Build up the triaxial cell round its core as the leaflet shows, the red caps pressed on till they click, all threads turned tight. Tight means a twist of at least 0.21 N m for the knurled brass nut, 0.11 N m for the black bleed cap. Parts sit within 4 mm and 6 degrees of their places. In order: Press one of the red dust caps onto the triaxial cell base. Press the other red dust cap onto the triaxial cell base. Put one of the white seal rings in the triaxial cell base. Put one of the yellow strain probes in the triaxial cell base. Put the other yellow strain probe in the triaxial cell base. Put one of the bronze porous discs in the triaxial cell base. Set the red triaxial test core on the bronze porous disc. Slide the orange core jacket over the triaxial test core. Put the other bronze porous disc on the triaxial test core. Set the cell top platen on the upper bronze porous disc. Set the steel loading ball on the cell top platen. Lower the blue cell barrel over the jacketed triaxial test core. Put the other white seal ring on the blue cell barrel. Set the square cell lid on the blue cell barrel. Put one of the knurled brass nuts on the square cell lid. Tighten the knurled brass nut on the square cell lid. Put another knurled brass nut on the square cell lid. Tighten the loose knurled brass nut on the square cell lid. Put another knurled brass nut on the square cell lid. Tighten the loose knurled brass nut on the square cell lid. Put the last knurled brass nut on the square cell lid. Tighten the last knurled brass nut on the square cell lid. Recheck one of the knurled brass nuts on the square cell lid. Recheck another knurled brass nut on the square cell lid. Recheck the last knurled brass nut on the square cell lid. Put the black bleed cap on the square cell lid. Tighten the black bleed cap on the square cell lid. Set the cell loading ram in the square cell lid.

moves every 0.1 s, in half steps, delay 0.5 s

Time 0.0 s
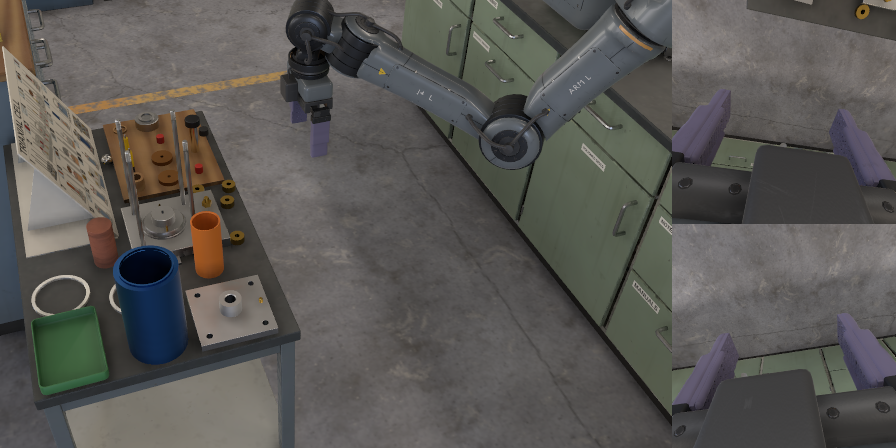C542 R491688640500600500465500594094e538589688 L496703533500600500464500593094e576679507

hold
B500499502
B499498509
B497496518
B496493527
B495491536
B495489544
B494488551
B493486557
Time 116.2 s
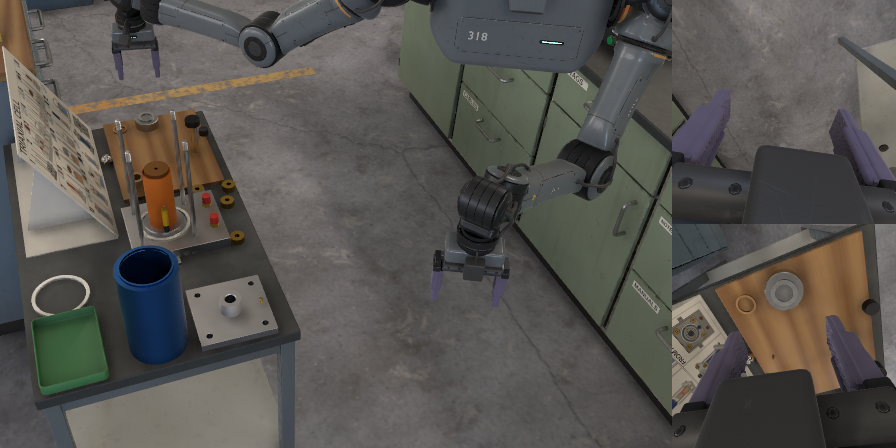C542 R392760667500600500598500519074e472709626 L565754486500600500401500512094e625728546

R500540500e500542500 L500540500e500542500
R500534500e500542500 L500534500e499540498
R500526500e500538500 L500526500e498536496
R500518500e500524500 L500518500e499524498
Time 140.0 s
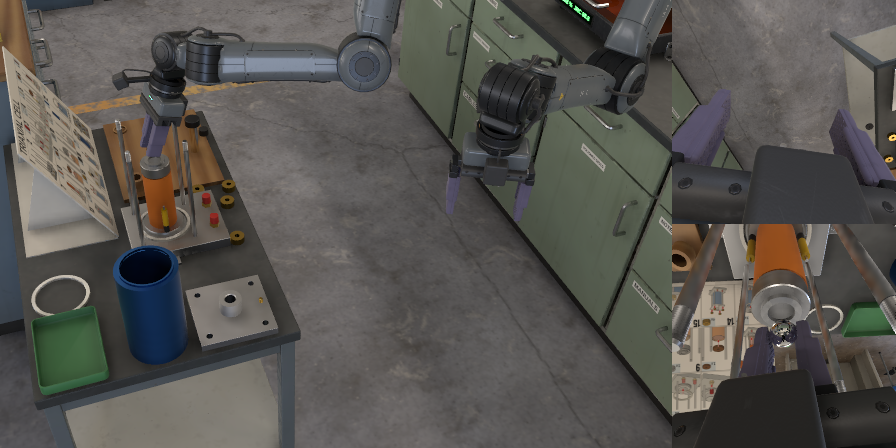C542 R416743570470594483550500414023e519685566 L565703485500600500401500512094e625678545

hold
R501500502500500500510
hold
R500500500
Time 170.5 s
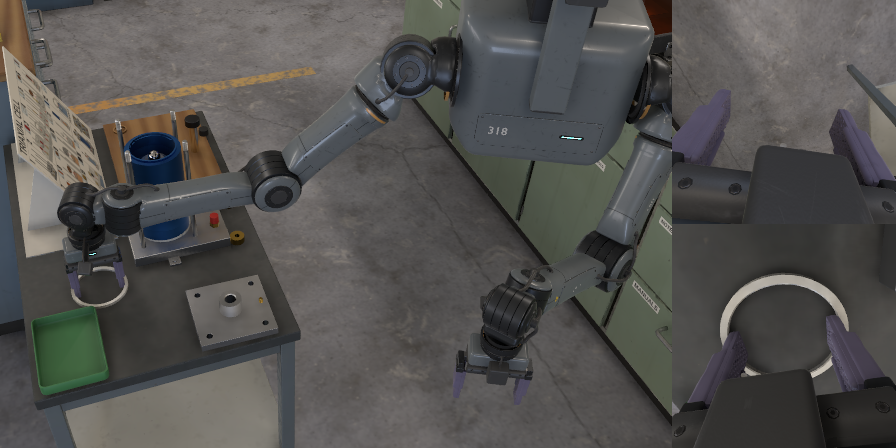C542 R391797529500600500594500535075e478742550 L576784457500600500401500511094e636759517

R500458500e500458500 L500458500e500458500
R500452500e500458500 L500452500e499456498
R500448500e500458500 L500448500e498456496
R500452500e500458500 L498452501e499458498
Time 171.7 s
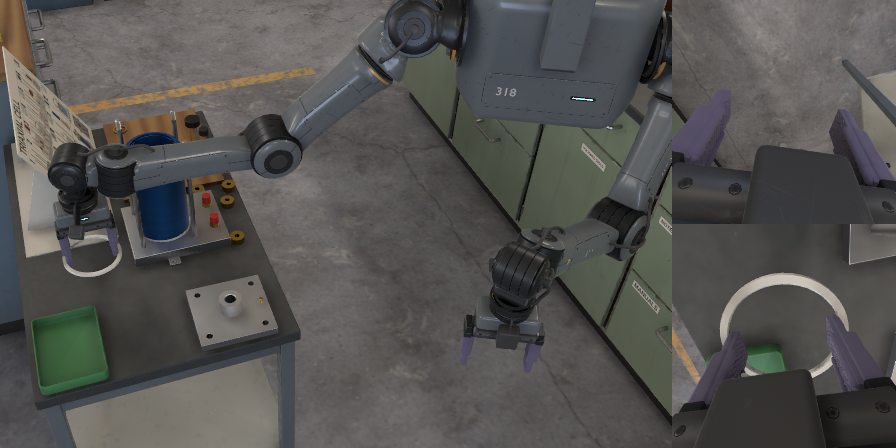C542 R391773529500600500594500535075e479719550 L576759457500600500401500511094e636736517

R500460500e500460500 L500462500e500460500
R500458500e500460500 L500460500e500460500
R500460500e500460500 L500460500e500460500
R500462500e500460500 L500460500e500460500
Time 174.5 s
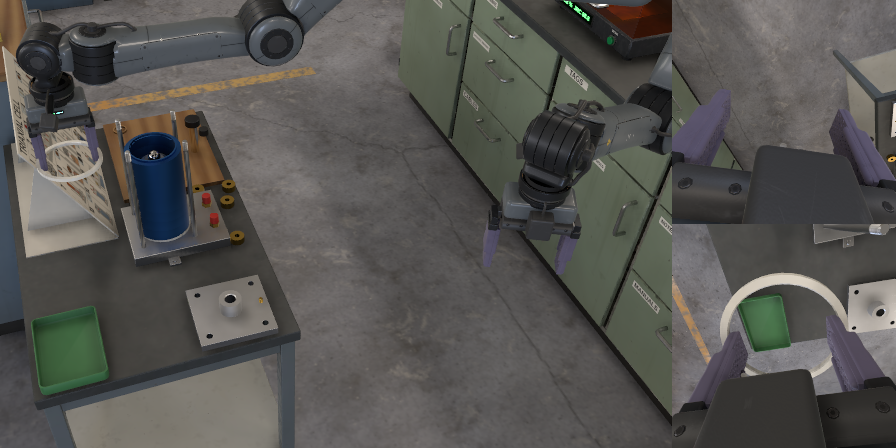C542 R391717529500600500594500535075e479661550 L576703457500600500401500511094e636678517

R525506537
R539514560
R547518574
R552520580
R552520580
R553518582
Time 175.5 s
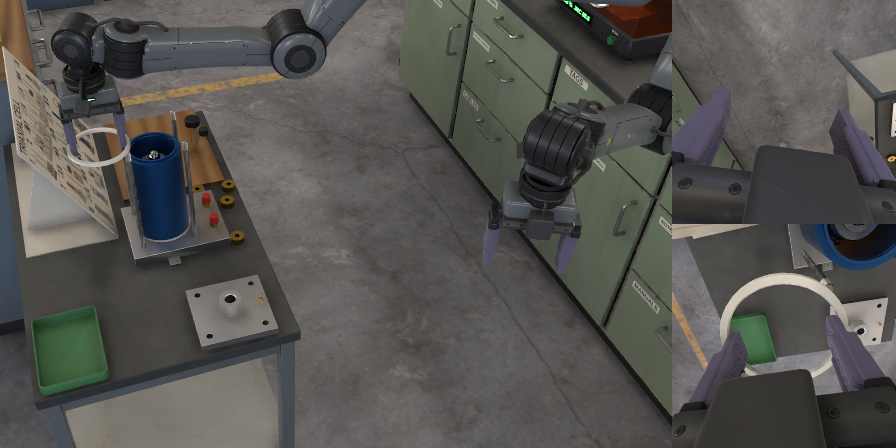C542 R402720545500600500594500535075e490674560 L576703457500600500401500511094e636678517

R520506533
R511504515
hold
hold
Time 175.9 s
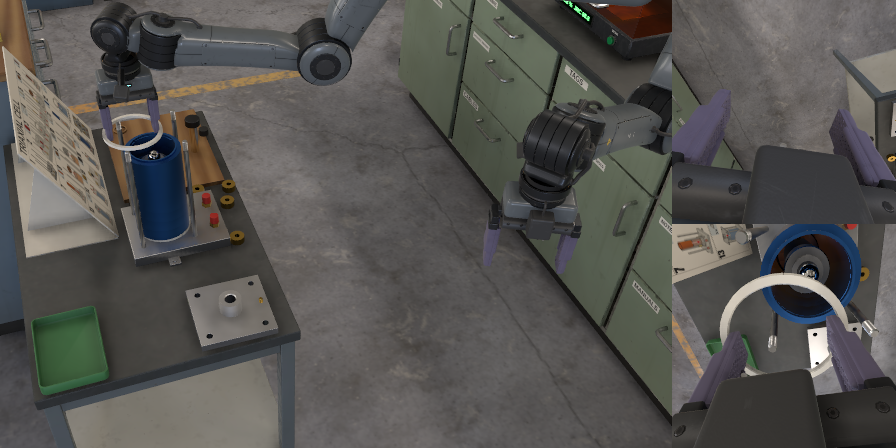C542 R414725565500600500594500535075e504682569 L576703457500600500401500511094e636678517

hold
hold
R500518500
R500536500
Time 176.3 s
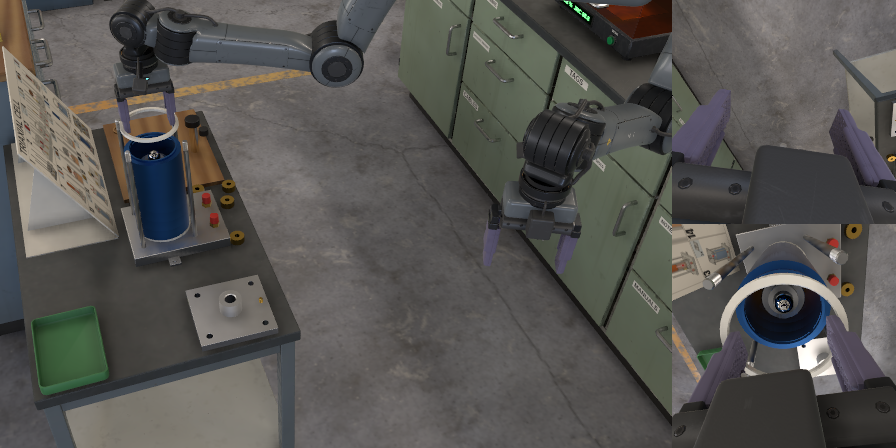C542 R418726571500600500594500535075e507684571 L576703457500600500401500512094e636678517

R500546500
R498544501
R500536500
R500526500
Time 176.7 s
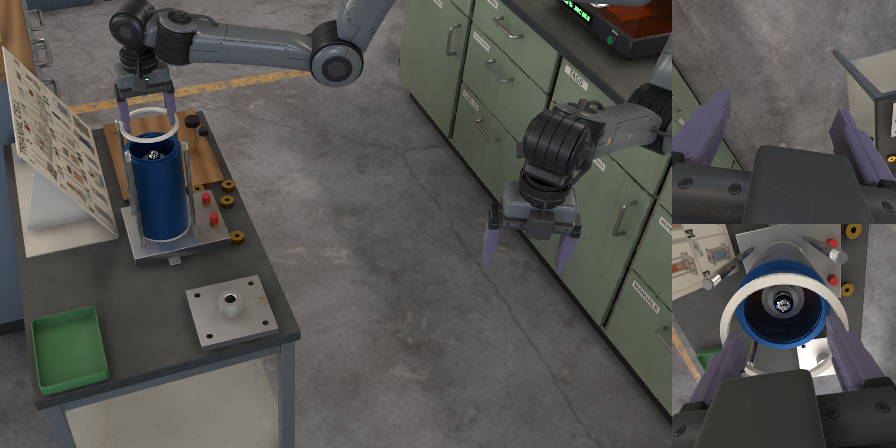C542 R418728571500600500594500535075e507684570 L576703457500600500401500512094e636678517

R500514500
hold
R500500500
hold
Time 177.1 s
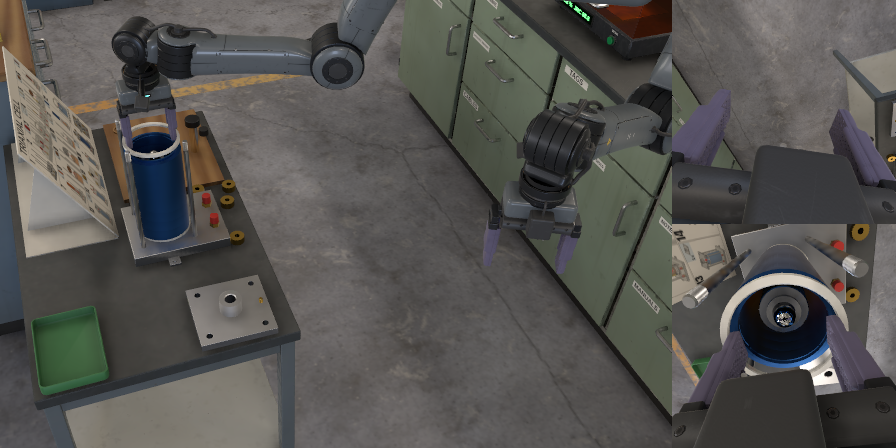C542 R417737571500600500594500535075e507684569 L576703457500600500401500512094e636678517

hold
R500500500500500500490
R500500500500500500490
R500500500500500500490
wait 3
R501486497
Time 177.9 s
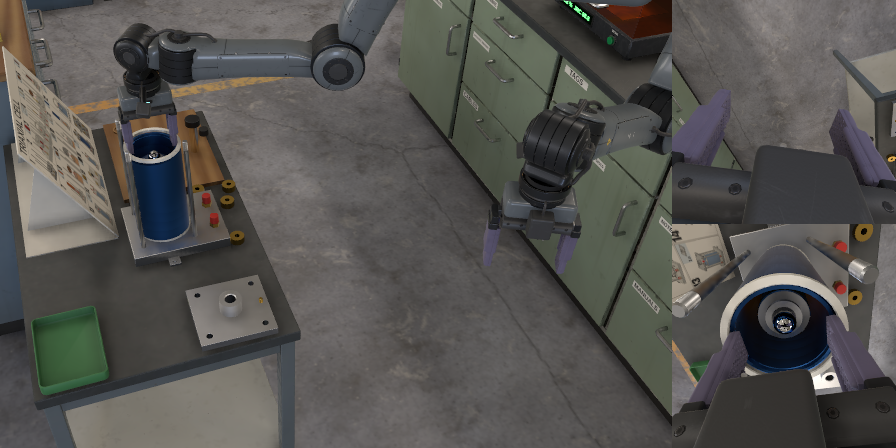C542 R418739571500600500594500535075e508684568 L576703457500600500401500511094e636678517

R503464497
R513450486
R532444467500500500503
R550456448
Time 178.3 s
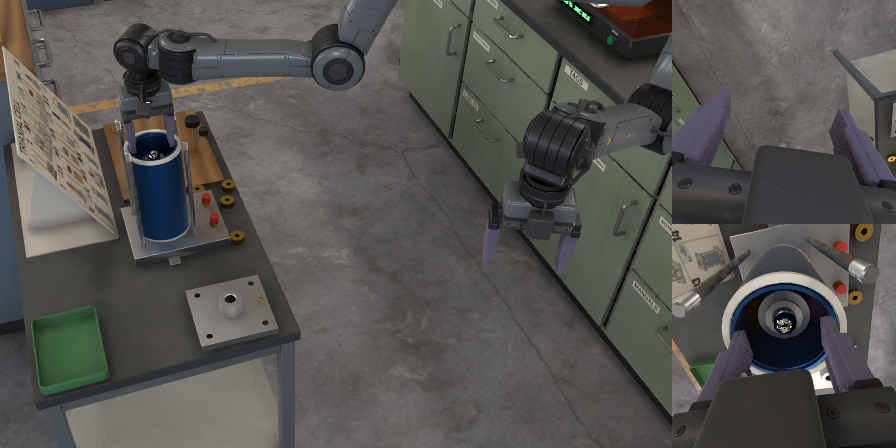C542 R417739571500600500594500535065e508684568 L576703457500600500401500511094e636678517

R560480433e550516494
R559510425
R552536423
R545554428
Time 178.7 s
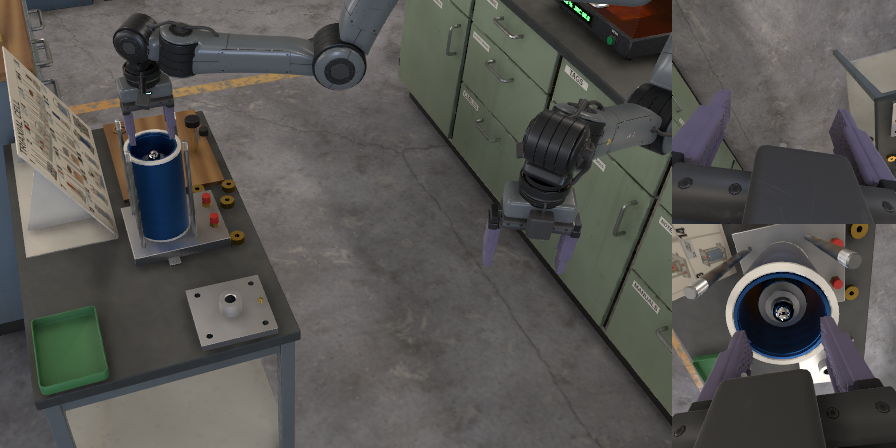C542 R420730568500600500594500535065e510685570 L575703457500600500401500512094e636678517

R541562433
R540566435500500500494
R540570437
R540570437498500501492
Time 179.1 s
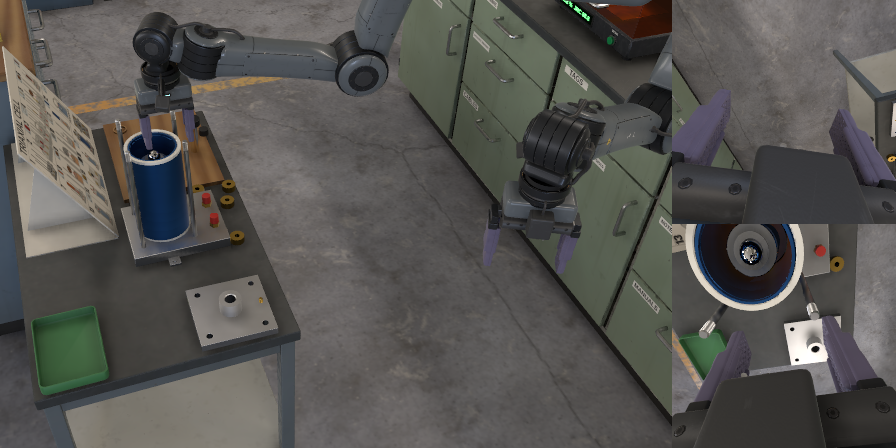C542 R432728553500600500594500535068e521688569 L576703457500600500401500511094e636678517

R539570440
R539570440
R539570440
R538566442
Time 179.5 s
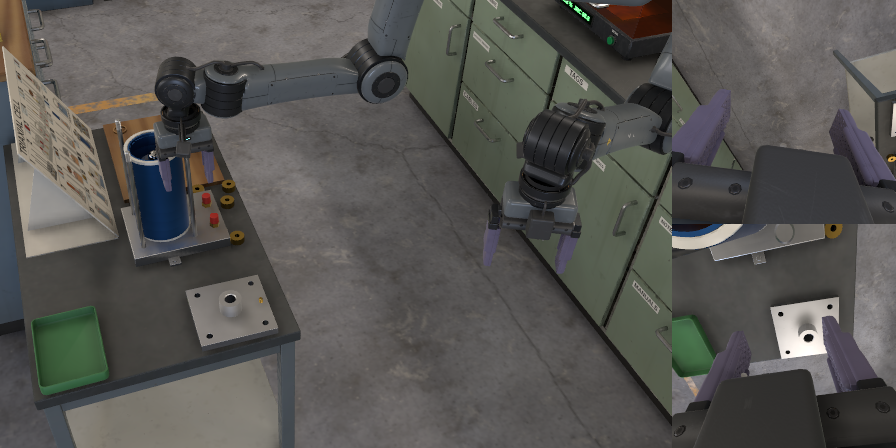C542 R442742539500600501594500535068e528690565 L576703457500600500401500511094e636678517

R536562447
R529550455500500500500
R522536469
R512520482
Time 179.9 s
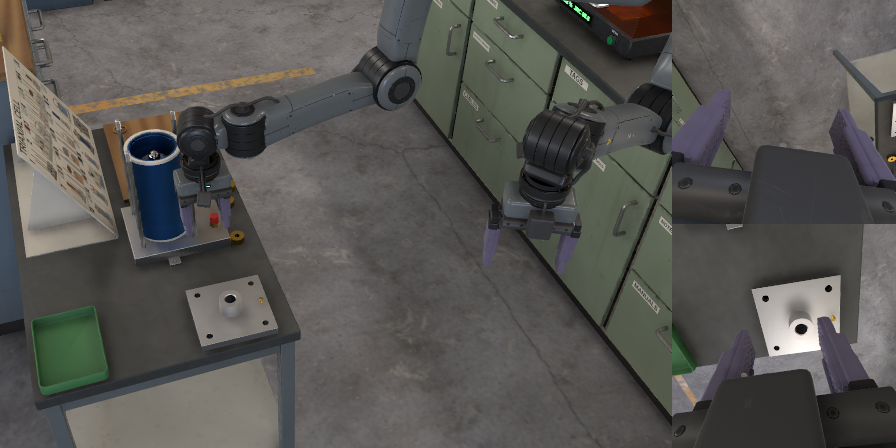C542 R451758525500600500594500535060e532690560 L576703457500600500401500511094e636678517

hold
R499502498
hold
hold
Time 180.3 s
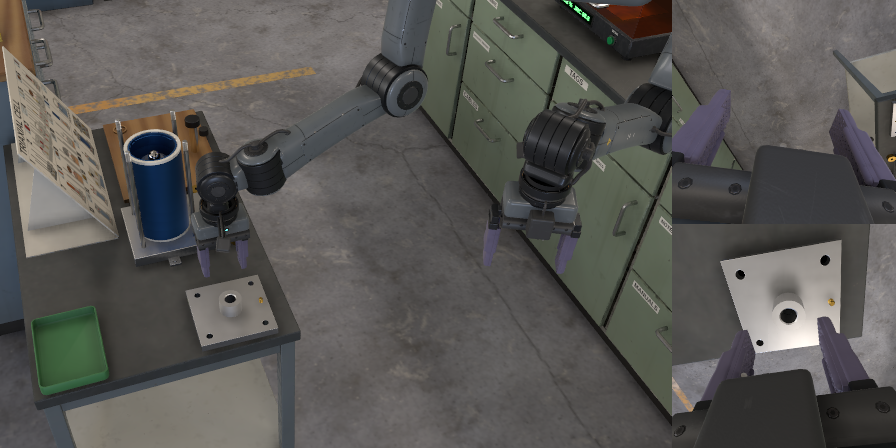C542 R458771514500600500594500535060e533689554 L576703457500600500401500511094e636678517

R500520500
R501542502
R503558501
R500564500
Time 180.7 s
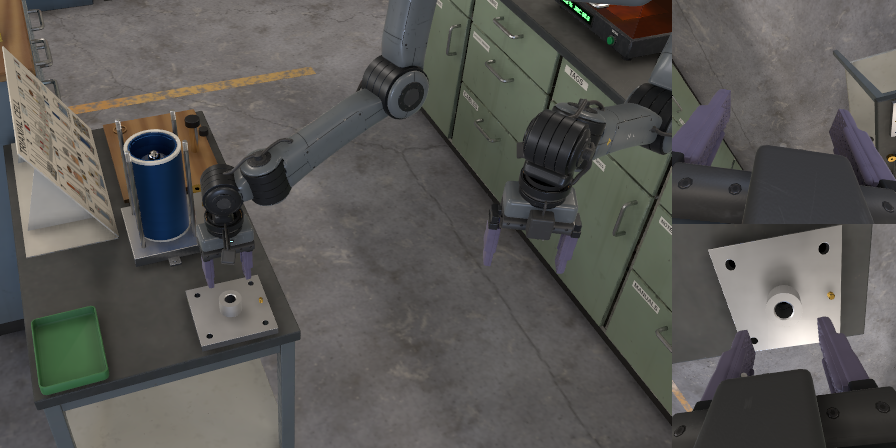C542 R459772513500600500594500535060e533689554 L576703457500600500401500512094e636678517

R499556498
R498542501498500501470
R501534502
R501528502
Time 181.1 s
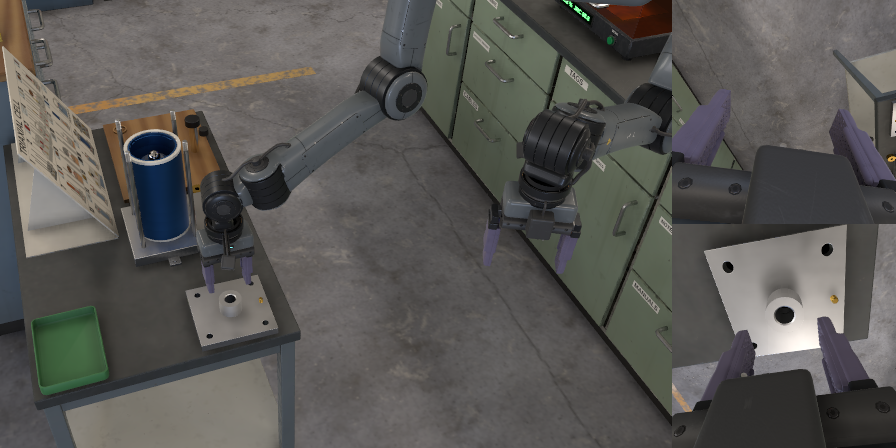C542 R459777513500600500594500535060e532689552 L576703457500600500401500512094e636678517

R499514498
hold
hold
hold
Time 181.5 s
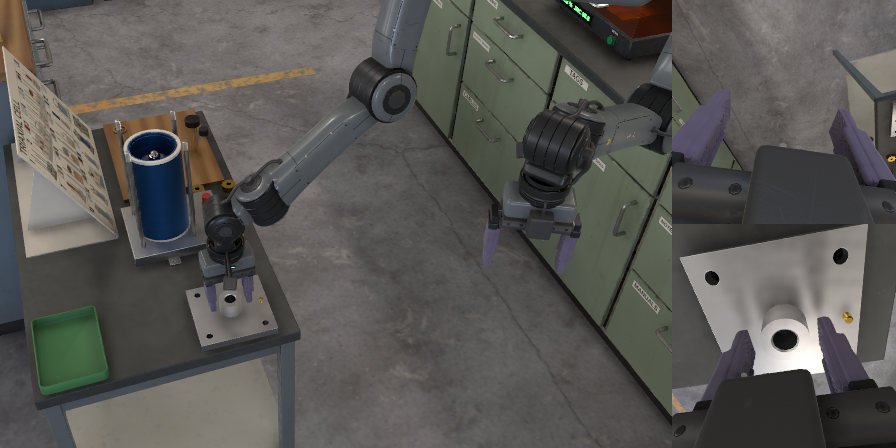C542 R459790513500600500594500535060e526687547 L576703457500600500401500512094e636678517

hold
R499474503
R494446507e533512525
R482416514
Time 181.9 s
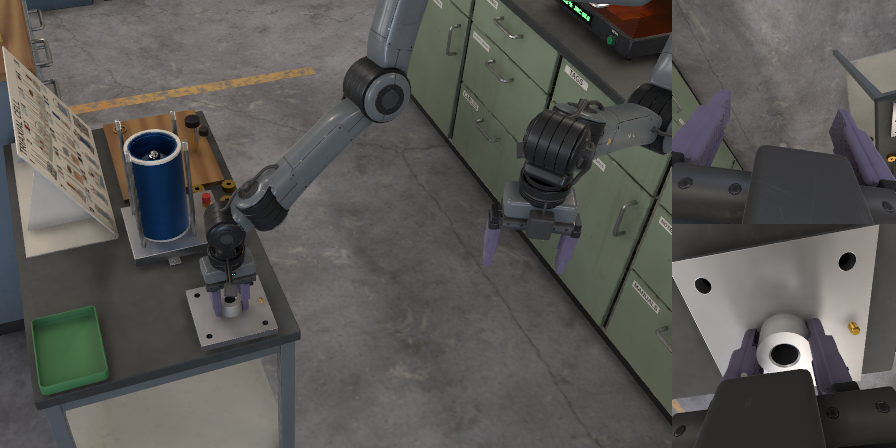C542 R459793513500600499594500535044e525686547 L576703457500600500401500511094e636678517

R473392524
R468388531
R467394534
R466398537500502500500
R466396537
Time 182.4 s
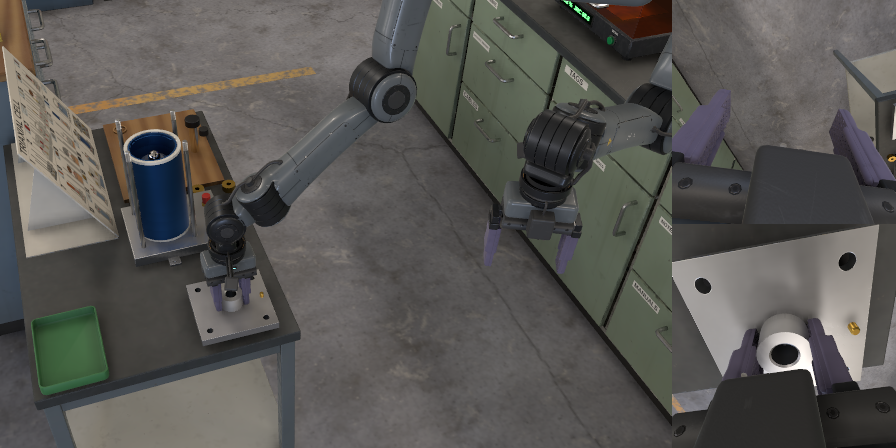C542 R459788514500600500594500535044e528688549 L576703457500600500401500511094e636678517

R466394537
R466394537
R466396537501498502500
R465396539
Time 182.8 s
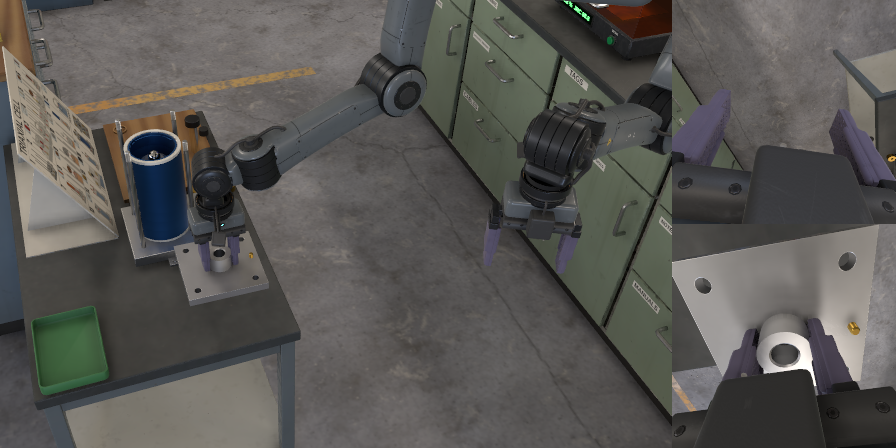C542 R454766521500600500594500535044e533690557 L576703457500600500401500512094e636678517

R464398542498498501500
R458404549498498501500e466492506
R448428561501498502500
R439454576
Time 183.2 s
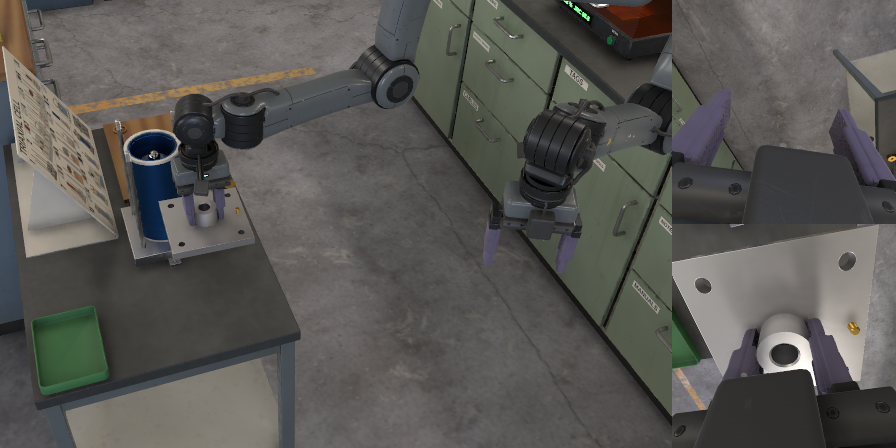C542 R447745529501600500594500534044e529690564 L576703457500600500401500511094e636678517

R437476586500498500500
R438490588
R443498585
R449500579
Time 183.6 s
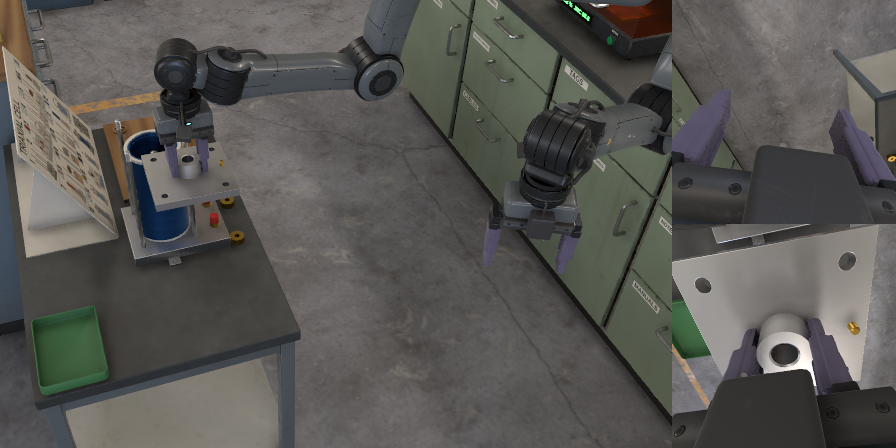C542 R439723540500600499593500537044e520688568 L576703457500600500401500511094e636678517

R461500560
R473496540
R485494520
hold
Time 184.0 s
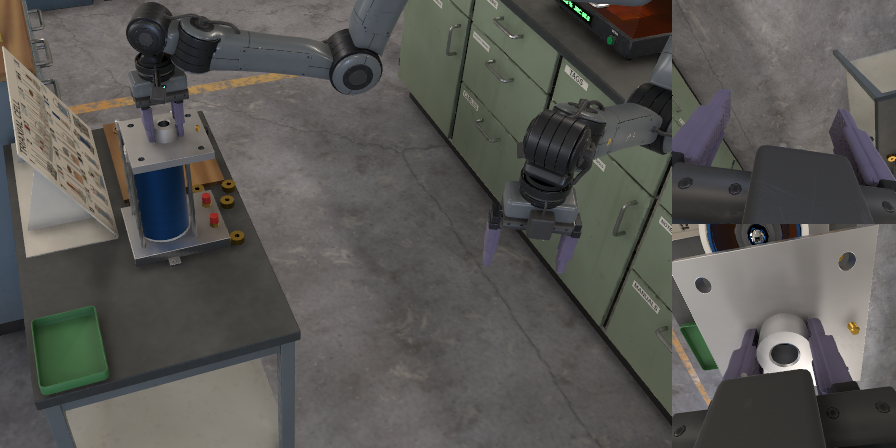C542 R427720557501600499593500538044e513686569 L576703457500600500401500512094e636678517

hold
hold
L498500501
hold
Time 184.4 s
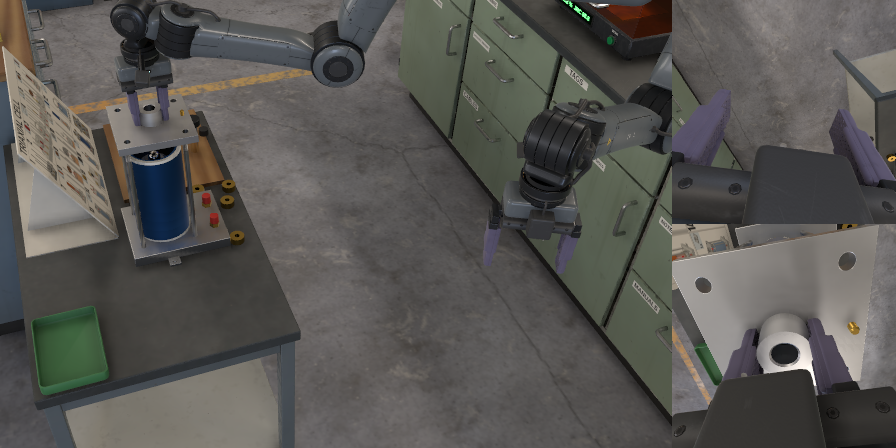C542 R418722571500600499593500538044e506683571 L576703457500600500401500512094e636678517

R496492500
hold
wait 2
R499498498
R498506496
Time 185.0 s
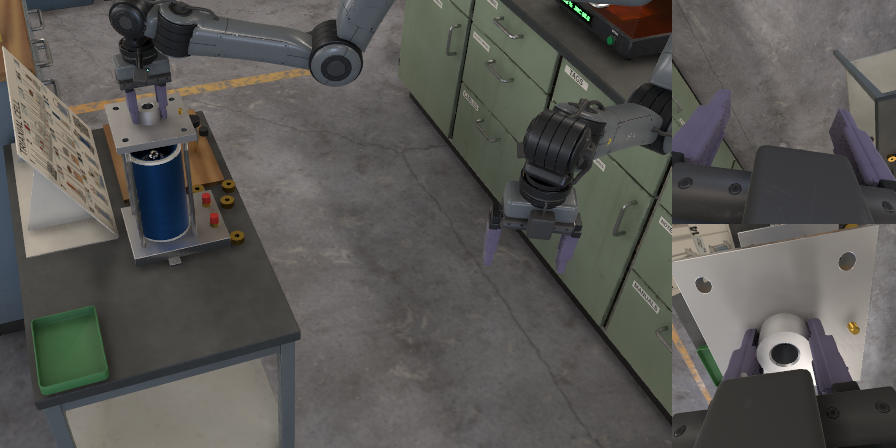C542 R418722571500600500593500537044e506683571 L576703457500600500401500512094e636678517

R499510498
R498510501
R496510502
R497512499
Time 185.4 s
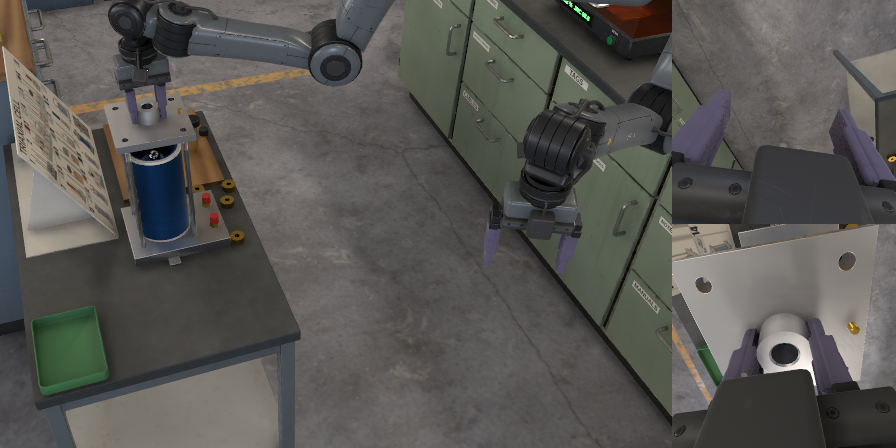C542 R418722571500600500593500537044e506683571 L576703457500600500401500511094e636678517

R497512499
R498514501
R498514501
R498514501
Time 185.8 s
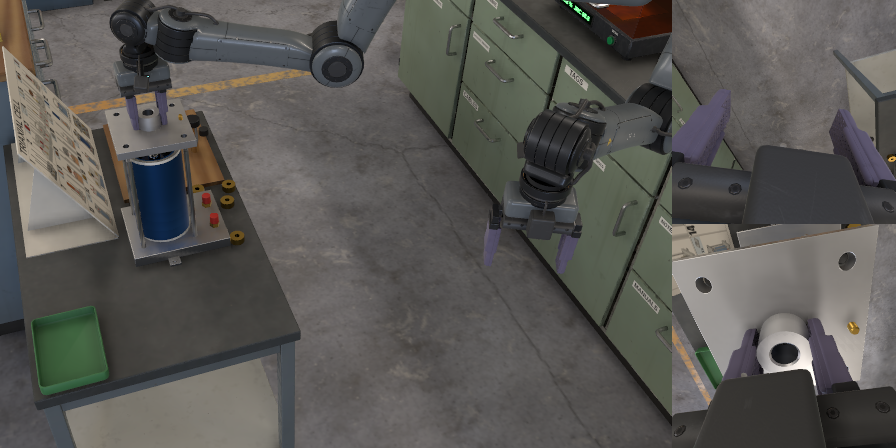C542 R418726571500600500593500537044e507684570 L576703457500600500401500511094e636678517

R498512501
R497510499
R497502499
hold
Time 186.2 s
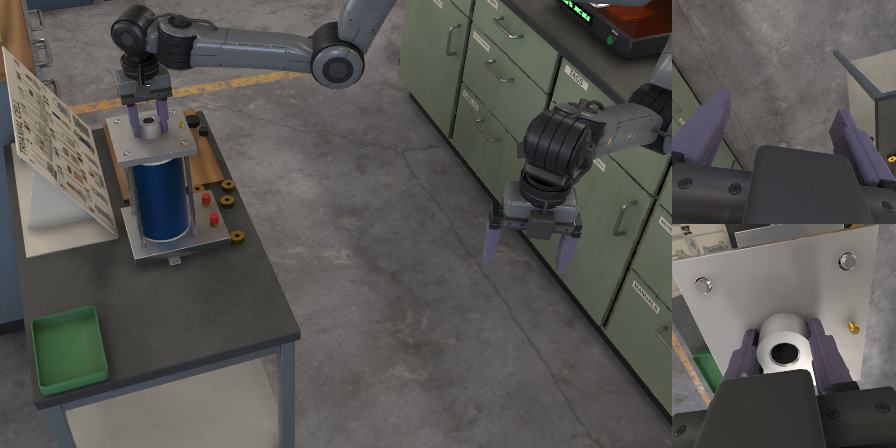C542 R418731570500600500593500537044e507684569 L576703457500600500401500512094e636678517

hold
R498494501
hold
hold
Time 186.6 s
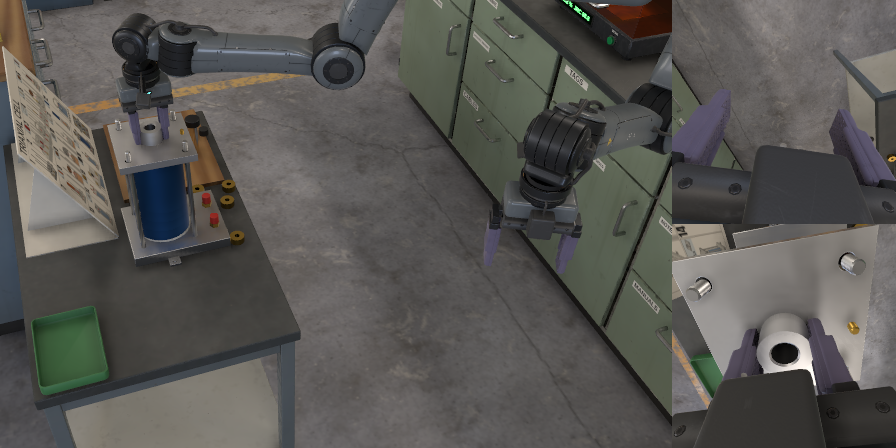C542 R418734570500600500593500537044e507684569 L576703457500600500401500512094e636678517

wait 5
R498492501500500500510
R498500501500500500508
hold
hold
hold
R506488498
R509464496500498500500
R526452495500494500500
R554456494500486500496
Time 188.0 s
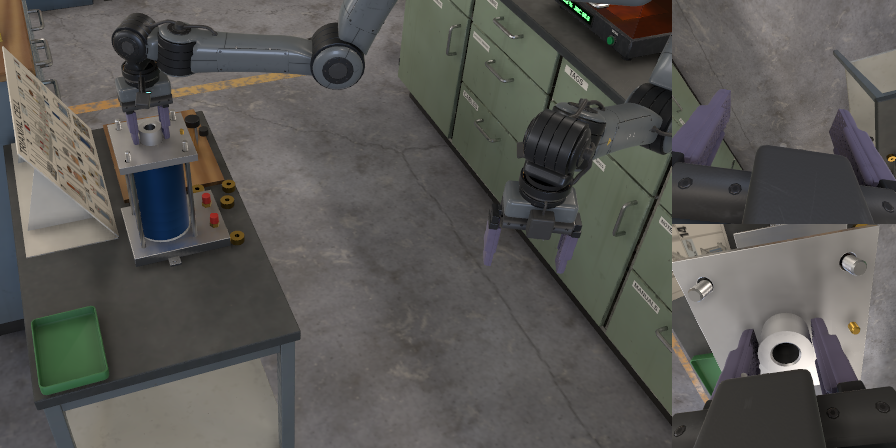C542 R417733571500600500593500537054e507684569 L576703457500600500401500512094e636678517

R581470491500476500500
R599488488500468500500
R603506486501462497500
R603522486501458497497
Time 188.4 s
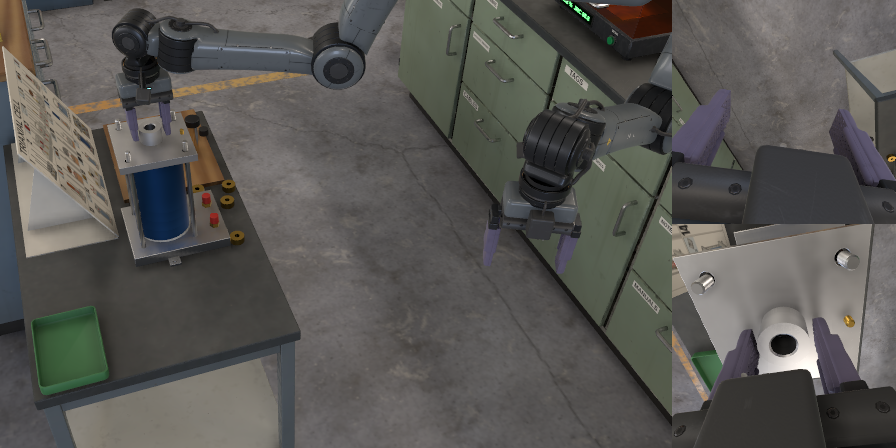C542 R419728570500600500592500539052e509685570 L576703457500600500401500511094e636678517

R591544489500456500500
R575570492500454500500
R547588493499454498500
R523600497499454498500
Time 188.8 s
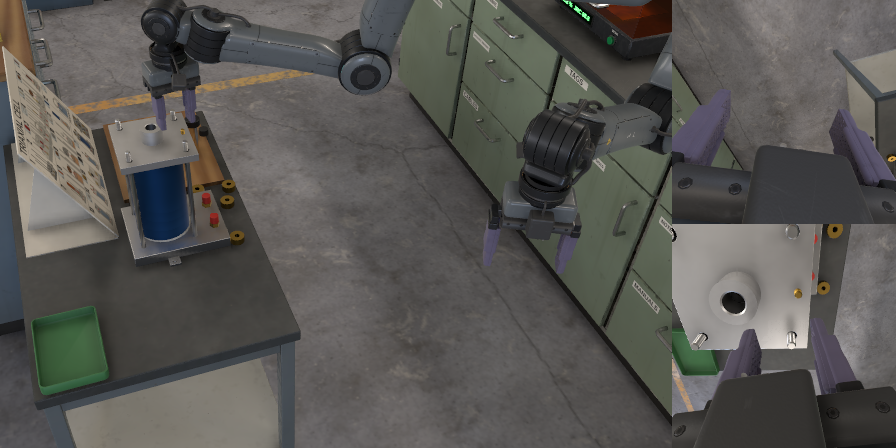C542 R434723568499600500585501553048e522689571 L576703457500600500401500511094e636678517

R508604499500454500500
R502606499501454502500
R500606500501456502500
R498606501500460500500
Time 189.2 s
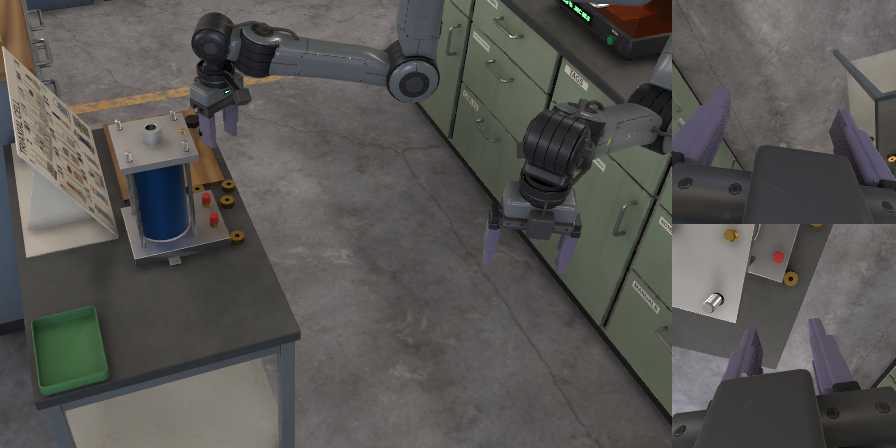C542 R455735566500600500559500581045e546690569 L576703457500600500401500511094e636678517

R498602501500466500500
R498592501501472502500
R501574502501480502500
R501552502498490501500
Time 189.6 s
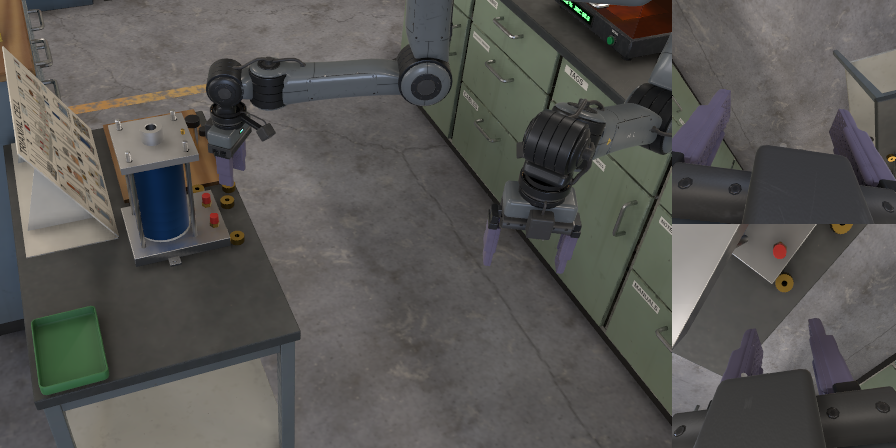C542 R457758565500600500527500596045e546690568 L576703457500600500401500511094e636678517

R498530501498496501500
hold
R500502500
hold
